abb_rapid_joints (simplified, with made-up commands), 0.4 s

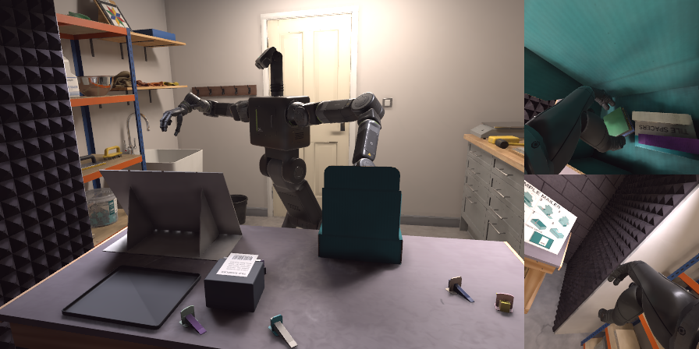R joints 69 90 -54 132 65 -48 39, 425 -298 1204, 41 11 -91, 87 24 42, 57, tips 15 10 124, 24 83 126, 7 83 125, -10 40 67, -21 39 59. L joints -5 99 -38 73 66 -30 76, 294 772 934, 0 1 -100, -42 -91 -1, 63, tips 15 -8 124, 24 -85 125, 7 -85 125, -10 -41 63, -22 -40 57. Torso joints 390. Base. Camera 1185 1366 1414, -60 -76 -24, -78 63 -4
T_ROB_R: MoveAbsJ [69.0,89.6,-54.1,132.4,65.4,-47.9,39.1], v10, fine, tool0;
T_ROB_R: g_MoveTo 57.3;
T_ROB_R: Set_thumb [15.0,10.4,124.4];
T_ROB_R: Set_index [23.8,82.7,125.7];
T_ROB_R: Set_middle [6.8,82.6,125.4];
T_ROB_R: Set_ring [-9.8,39.8,66.5];
T_ROB_R: Set_little [-21.5,39.3,59.5];
T_ROB_L: MoveAbsJ [-5.3,98.7,-38.3,73.4,66.4,-29.7,75.8], v10, fine, tool0;
T_ROB_L: g_MoveTo 62.5;
T_ROB_L: Set_thumb [15.1,-7.6,124.2];
T_ROB_L: Set_index [24.0,-85.1,125.5];
T_ROB_L: Set_middle [6.9,-85.2,125.5];
T_ROB_L: Set_ring [-9.9,-41.0,62.7];
T_ROB_L: Set_little [-22.0,-39.7,57.0];
Set_torso [389.7];
Set_base [0.0,0.0,0.0];

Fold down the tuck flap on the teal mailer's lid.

T_ROB_R: MoveAbsJ [68.8,89.6,-54.3,132.5,65.1,-47.6,39.3], v10, fine, tool0;
T_ROB_R: g_MoveTo 57.6;
T_ROB_R: Set_thumb [15.0,10.2,124.4];
T_ROB_R: Set_index [23.8,82.9,125.7];
T_ROB_R: Set_middle [6.8,82.7,125.4];
T_ROB_R: Set_little [-21.0,39.3,58.7];
T_ROB_L: MoveAbsJ [-5.7,107.4,-40.8,77.0,76.4,-28.1,72.7], v150, fine, tool0;
T_ROB_L: g_MoveTo 62.0;
T_ROB_L: Set_thumb [15.0,-8.4,124.2];
T_ROB_L: Set_index [23.9,-85.7,125.4];
T_ROB_L: Set_middle [6.8,-85.4,125.5];
T_ROB_L: Set_ring [-9.9,-41.0,64.6];
T_ROB_L: Set_little [-20.9,-39.5,59.4];
Set_torso [391.3];
Set_base [-0.1,0.0,0.0];
